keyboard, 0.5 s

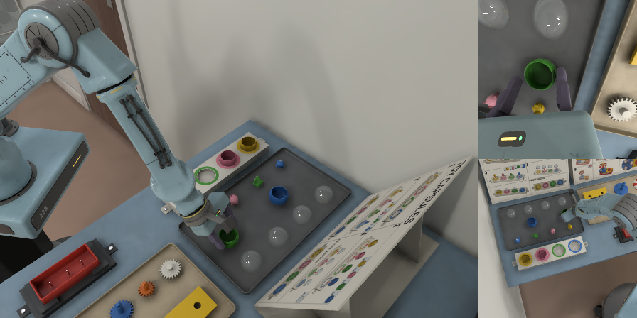R -47 709 432, 46 87 -21, -41 0 -91, 60. Base. Camera 742, -1 71 70, 100 1 0

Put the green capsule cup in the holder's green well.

> x15
